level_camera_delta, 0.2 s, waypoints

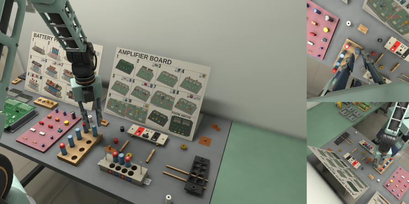R -217 578 653, 0 100 0, 94 0 35, 28. Base. Camera 675, 1 59 80, 100 -2 0

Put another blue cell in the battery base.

R499514500500500500500
